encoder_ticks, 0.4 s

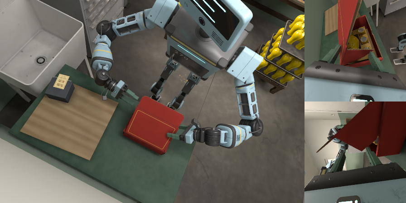R joints 73 50 -57 97 -41 56 -2, 486 -117 192, -6 98 -20, 23 -18 -96, 62. L joints 68 51 -40 112 -86 66 -70, 496 152 190, 18 -75 -63, -86 19 -47, 85. Torso joints 425. Base. Camera 832 46 1137, -39 -8 -92, -55 82 17
2880,2622,1400,3156,1586,2681,2024,62,2826,2625,1595,3323,1069,2795,1247,85,425,0,0,2048

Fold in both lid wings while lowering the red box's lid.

2853,2638,1409,3189,1736,2706,2187,62,2781,2641,1588,3350,1047,2764,1205,84,425,0,0,2048
